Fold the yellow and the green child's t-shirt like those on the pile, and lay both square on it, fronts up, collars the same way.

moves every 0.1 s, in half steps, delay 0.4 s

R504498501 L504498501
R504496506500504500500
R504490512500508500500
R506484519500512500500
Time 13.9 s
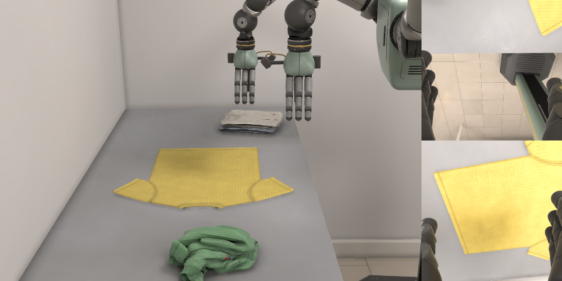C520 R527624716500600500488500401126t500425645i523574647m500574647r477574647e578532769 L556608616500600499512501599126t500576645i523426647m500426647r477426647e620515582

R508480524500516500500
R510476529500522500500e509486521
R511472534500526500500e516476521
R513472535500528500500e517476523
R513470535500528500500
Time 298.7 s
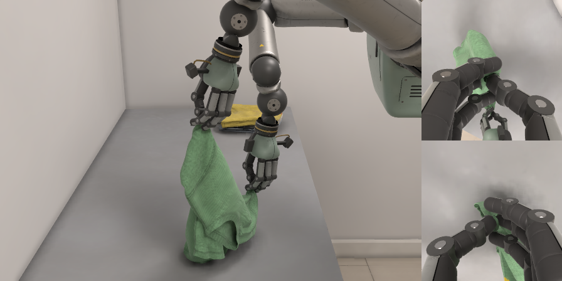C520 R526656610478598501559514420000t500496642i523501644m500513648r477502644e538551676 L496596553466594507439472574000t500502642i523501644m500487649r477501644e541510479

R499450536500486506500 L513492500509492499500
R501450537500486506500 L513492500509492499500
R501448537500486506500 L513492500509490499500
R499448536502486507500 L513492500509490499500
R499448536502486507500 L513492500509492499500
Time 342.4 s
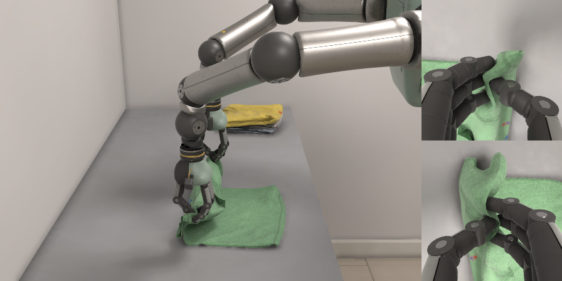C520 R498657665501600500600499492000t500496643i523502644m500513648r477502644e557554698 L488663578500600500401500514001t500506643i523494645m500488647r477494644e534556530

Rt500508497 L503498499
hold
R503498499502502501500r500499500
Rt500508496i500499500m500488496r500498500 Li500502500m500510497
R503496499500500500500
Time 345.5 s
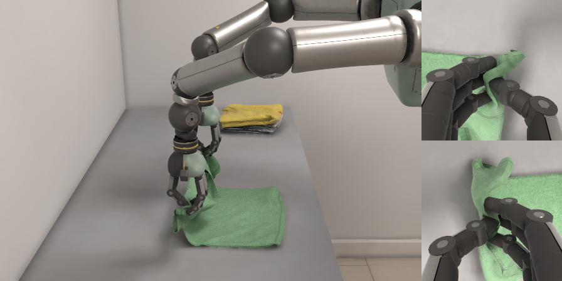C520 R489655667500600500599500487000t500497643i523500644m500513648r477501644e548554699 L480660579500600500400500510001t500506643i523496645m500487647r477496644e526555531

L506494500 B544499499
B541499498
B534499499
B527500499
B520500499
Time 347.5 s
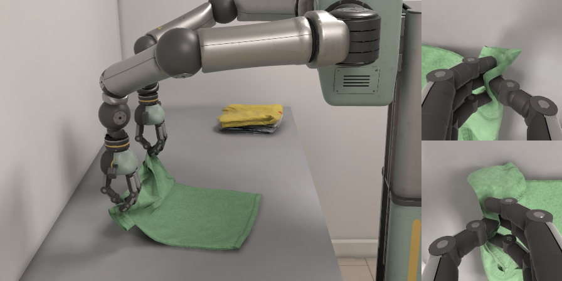C520 R452655673500600500599500486000t500497643i523500644m500513648r477501644e512553705 L442659586500600500401500511001t500506643i523496645m500487647r477496644e488555537

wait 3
R499502502500502500500 L501500503
R496506505501504503500 L499504504500498500500
R493510508501506503500t500508496 L497510507500496500500
R492514510503506503500 L495512509501496503500
R490518509503508503500 L492514510501496503500
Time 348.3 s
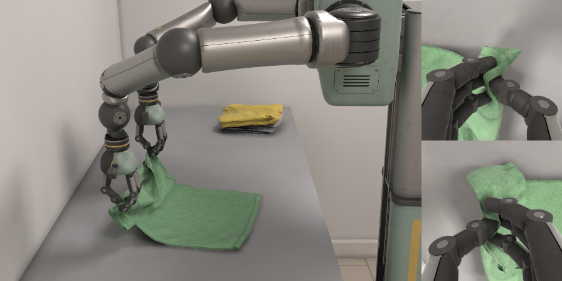C520 R452655673500600500599500485000t500497643i523500644m500513648r477500644e512554705 L442660586500600500401500511001t500506643i523496645m500487647r477496644e488555537

R488520508502510505500 L492516510499494502500
R486520508502510505500 L493520508499494502500
R486520508502510505500 L492520505501494503500
R485522505502510505500 L492518504501494503500
R486522503504508506500 L491520501501494503500
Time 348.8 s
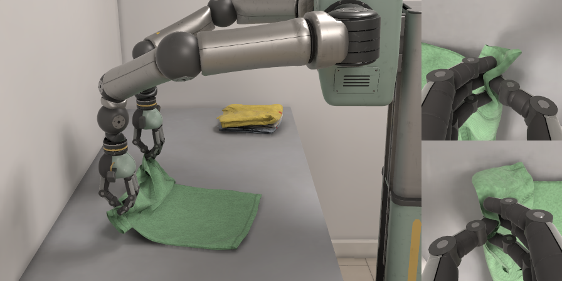C520 R448660676497600503598503478000t500497643i523500644m500513648r477500644e511557704 L440664589499600500400499506001t500506643i523496645m500487647r477496644e487558541

R487522500504508506500 L489520500501494503500
R488524498502510505500 L492520499500494500500
R488524498502510505500 L493520497500494500500
R488524498503510503500 L491520495501496503500
R488522493503510503500 L492520493501496503500
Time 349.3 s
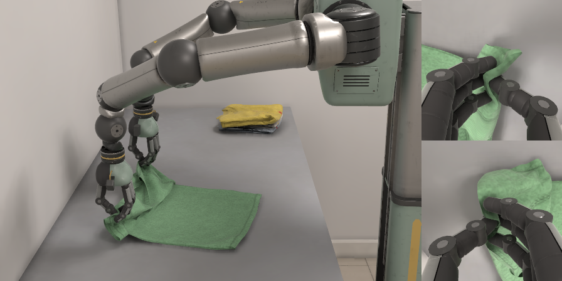C520 R444667677493600506595508470000t500497643i523500644m500513648r477500644e510561700 L437670590497600501400497501001t500506643i523496645m500487647r477496644e488563545

R489522489502510505500 L491520490499494502500
R490522488502508505500 L492518488499494502500
R489522489504510506500 L493518489501494503500
R490522488504510506500 L494518487501494503500
R491520484502508505500 L493516485499494502500
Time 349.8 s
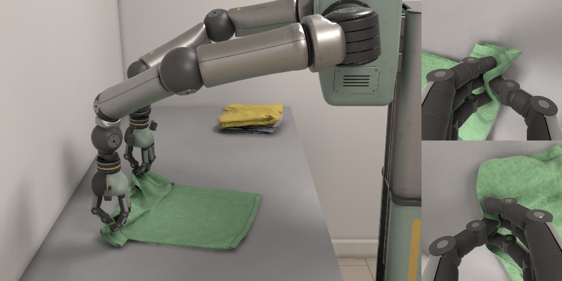C520 R440674676490599509591512461000t500497643i523500644m500513648r477500644e508567694 L433676589497600501400497496001t500506643i523496645m500487647r477496644e488567549

R494516483502508505500 L495512485499496502500
R497514486503508503500 L499510487499496502500
R497510490501506503500 L500508489
R499506491501504503500 L499504491502498501500
R501502496
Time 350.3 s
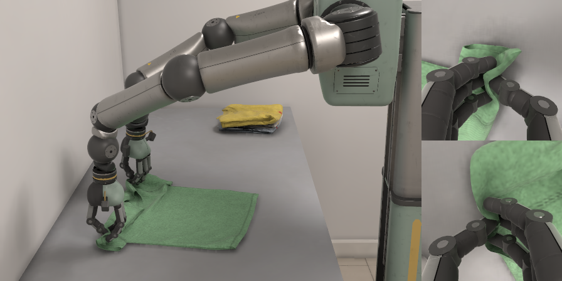C520 R436680673487598513587517454000t500497643i523500644m500513648r477500644e507572686 L431681585495600500401495491001t500506643i523496645m500487647r477496644e489571550

L503498497500498500500
hold
hold
hold
hold
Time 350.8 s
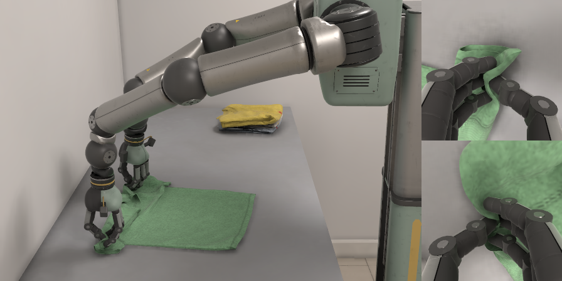C520 R435682671486598514585519451000t500497643i523500644m500513648r477500644e507574682 L430683583495600501401495488001t500506643i523496645m500487647r477496644e489572549

Rt500507497i500501500m500488496 Lt500493497m500510497r500501500
R504496500t500502499i500503501m500490497r500503502 L504496501t500498499i500498501m500507498r500498501
R504494500t500493501i500509502m500497498r500509502 L502494501t500506501i500493502m500501499r500493502
R504492500t500494502i500507502m500495498r500507503 L503492499t500506502i500494502m500502499r500495502
Rt500490502i500508502m500498498r500508502 L503492499t500509501i500492501m500498499r500493501
R504494501i500503501m500498499r500503501 Lt500505501i500497500m500500499r500497500
R504492501t500492501i500505500m500503499r500505500 L502494501t500505500i500495500m500497500r500495500
Rt500499500i500502500m500501500r500502500 L502492501t500502500i500498500m500499500r500498500
